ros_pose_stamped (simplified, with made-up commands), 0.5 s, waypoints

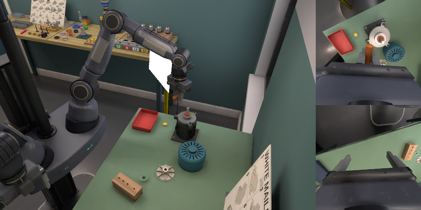R 318 -289 1082, 0 0 -100, 0 100 0, 110. L 444 416 1044, 0 1 -100, 97 -25 0, 15. Camera 841 -414 1751, -41 66 -63, 85 52 0
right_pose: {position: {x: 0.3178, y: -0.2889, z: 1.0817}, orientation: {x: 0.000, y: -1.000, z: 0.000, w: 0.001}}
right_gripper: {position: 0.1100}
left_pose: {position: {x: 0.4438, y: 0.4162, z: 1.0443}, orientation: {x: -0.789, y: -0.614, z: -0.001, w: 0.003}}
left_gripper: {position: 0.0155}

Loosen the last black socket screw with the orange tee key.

right_pose: {position: {x: 0.3178, y: -0.2890, z: 1.0817}, orientation: {x: 0.000, y: -1.000, z: 0.000, w: 0.001}}
left_pose: {position: {x: 0.4442, y: 0.4156, z: 1.0366}, orientation: {x: -0.945, y: -0.328, z: -0.001, w: 0.003}}
left_gripper: {position: 0.0000}
